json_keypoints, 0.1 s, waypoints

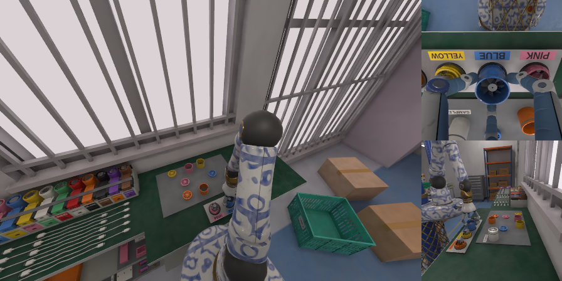R 337 -145 804, 0 0 -100, 50 86 0, 54, tips 0 -34 145, 30 20 145, -31 18 146. Base. Camera 18 115 1549, 70 -32 -63, -42 -91 0
{"arm": {"points": [337.4, -145.2, 924.1, 318.5, -177.1, 804.1, 355.8, -113.0, 804.1], "thumb": [0.0, -34.3, 144.8], "index": [30.0, 19.7, 145.4], "middle": [-30.5, 17.5, 145.7]}, "base": [0.0, 0.0, 0.000]}

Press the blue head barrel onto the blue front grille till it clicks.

{"arm": {"points": [337.3, -145.5, 930.5, 317.4, -179.4, 810.3, 357.4, -110.7, 810.6], "thumb": [0.0, -38.6, 145.1], "index": [33.6, 20.6, 145.7], "middle": [-34.3, 20.4, 146.1]}, "base": [0.7, -0.3, 0.001]}
